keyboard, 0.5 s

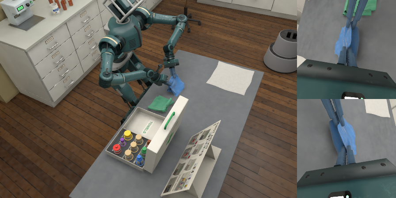R 50 1273 1289, 65 74 19, 73 -53 -43, 6. L 90 1273 1365, 14 72 -68, -73 54 41, 5. Base. Camera 1343, -6 74 67, 100 8 0

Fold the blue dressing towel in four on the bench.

R> a38 f32 w22 k3 l4 L> a38 f31 w21 k2 l4 z2
